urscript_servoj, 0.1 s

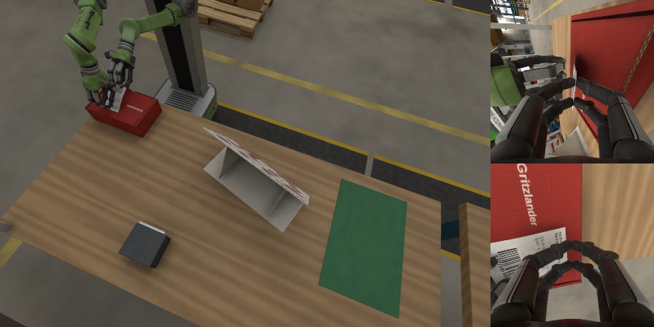R joints -32 56 22 22 27 -108 68, 661 112 928, 21 -1 -98, 98 -4 21, 0, tips 19 -8 146, 18 5 146, -18 7 146, -18 -6 145. L joints -23 -58 86 71 -26 -54 56, 561 115 942, 89 14 -44, -44 1 -90, 0, tips 18 10 145, 18 -3 143, -18 -4 144, -18 8 145. Torso joints 672. Base. Camera 1092 861 1716, -44 -12 -89, -35 94 4
servoj([-0.5513, 0.9705, 0.3770, 0.3795, 0.4784, -1.8912, 1.1915]) # right
rq_move(255) # right
set_thumb([0.019, -0.008, 0.146]) # right
set_index([0.018, 0.005, 0.146]) # right
set_middle([-0.018, 0.007, 0.146]) # right
set_ring([-0.018, -0.006, 0.145]) # right
servoj([-0.3968, -1.0049, 1.5048, 1.2308, -0.4502, -0.9448, 0.9726]) # left
rq_move(255) # left
set_thumb([0.018, 0.010, 0.145]) # left
set_index([0.018, -0.003, 0.143]) # left
set_middle([-0.018, -0.004, 0.144]) # left
set_ring([-0.018, 0.008, 0.145]) # left
set_torso([0.672])
set_base([0.000, 0.000, 0.0000])

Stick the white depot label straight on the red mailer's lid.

servoj([-0.5522, 0.9610, 0.3819, 0.3834, 0.4781, -1.8905, 1.1923]) # right
set_thumb([0.019, -0.006, 0.144]) # right
set_index([0.018, 0.001, 0.145]) # right
set_middle([-0.018, 0.003, 0.144]) # right
set_ring([-0.018, -0.004, 0.144]) # right
servoj([-0.3827, -0.9969, 1.5202, 1.2076, -0.4018, -0.9525, 0.9322]) # left
set_thumb([0.018, 0.005, 0.143]) # left
set_index([0.018, 0.005, 0.139]) # left
set_middle([-0.018, 0.004, 0.139]) # left
set_ring([-0.018, 0.002, 0.143]) # left
set_base([0.000, 0.000, 0.0001])
